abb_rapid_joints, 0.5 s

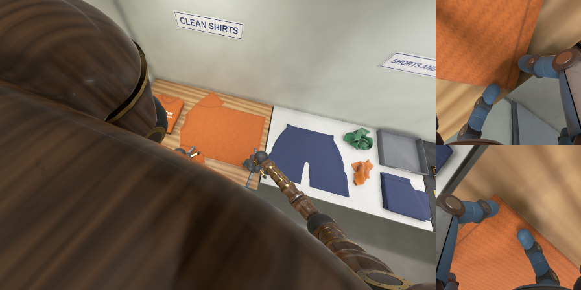R joints 50 28 -122 82 25 -69 -46, 402 -37 824, 0 0 -100, -36 93 0, 45, tips 0 -32 179, 146 0 157, 0 32 179, -146 0 157. L joints 0 -44 15 103 12 -60 95, 120 360 825, 0 0 -100, 36 -93 0, 45, tips 0 32 179, 144 0 160, 0 -32 179, -146 0 157. Torso joints 720. Base. Head 38 70. Camera 75 34 1937, 27 20 -94, 61 -79 0
T_ROB_R: MoveAbsJ [49.8,28.2,-121.9,82.2,25.4,-68.7,-45.8], vmax, fine, tool0;
T_ROB_R: g_MoveTo 44.7;
T_ROB_R: Set_thumb [0.0,-31.9,178.9];
T_ROB_R: Set_index [146.2,0.0,157.3];
T_ROB_R: Set_middle [0.0,32.4,178.9];
T_ROB_R: Set_ring [-146.2,0.0,157.3];
T_ROB_L: MoveAbsJ [-0.3,-44.0,15.1,102.7,11.8,-60.3,94.8], vmax, fine, tool0;
T_ROB_L: g_MoveTo 44.8;
T_ROB_L: Set_thumb [0.0,32.3,178.8];
T_ROB_L: Set_index [143.9,0.0,159.5];
T_ROB_L: Set_middle [0.0,-32.1,178.9];
T_ROB_L: Set_ring [-146.3,0.0,157.3];
Set_torso [719.9];
Set_base [0.0,0.0,0.0];
Set_head [37.6,70.3];

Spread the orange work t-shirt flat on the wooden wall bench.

T_ROB_R: MoveAbsJ [49.6,28.1,-121.7,81.6,25.4,-68.2,-46.0], vmax, fine, tool0;
T_ROB_R: Set_thumb [0.0,-32.1,178.9];
T_ROB_R: Set_index [146.3,0.0,157.2];
T_ROB_R: Set_middle [0.0,32.2,179.3];
T_ROB_R: Set_ring [-146.3,0.0,157.2];
T_ROB_L: MoveAbsJ [-0.3,-43.7,15.1,101.9,11.8,-59.8,94.7], vmax, fine, tool0;
T_ROB_L: Set_thumb [0.0,32.5,179.2];
T_ROB_L: Set_index [146.5,0.0,157.7];
T_ROB_L: Set_middle [0.0,-32.0,179.2];
T_ROB_L: Set_ring [-146.4,0.0,157.7];
